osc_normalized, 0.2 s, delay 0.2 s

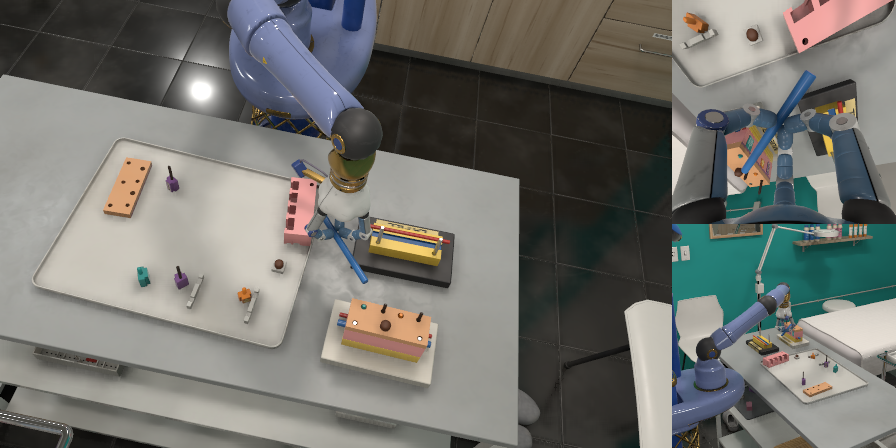R 599 243 938, 4 0 -100, -64 76 -3, 7, tips 0 -17 133, 6 6 132, -7 6 133. Base. Camera 1162 271 1805, -56 -3 -83, -20 98 9

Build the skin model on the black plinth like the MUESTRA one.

[-0.143, 0.196, -0.019, 0.005, 0.042, 0.445, 1.00, 0.000, 0.000, 0.000, 0.000, 0.000, 0.000, 0.000, 0.000, 0.000, 0.000, 0.000, 0.000]
